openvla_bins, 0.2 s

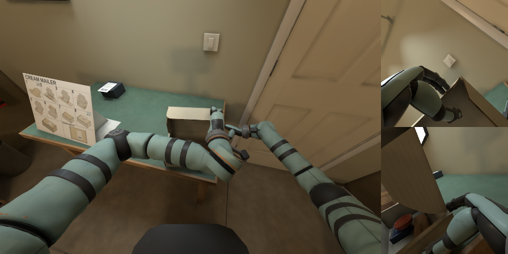R 129 51 609, -80 60 4, -46 -66 59, 81, tips 13 -11 103, 18 78 106, 3 90 105. L 88 -27 472, 0 -8 100, 0 100 8, 39, tips 13 -8 105, 18 -60 105, 4 -60 104. Base. Head 0 40. Camera 555, 0 -67 -74

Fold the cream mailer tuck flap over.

128 128 128 128 128 128 252 128 128 128 128 128 128 128 128 128 128 115 118 95 128 128 140 128 128 128 128 125 128 128 124 129 128 128 128 128 128
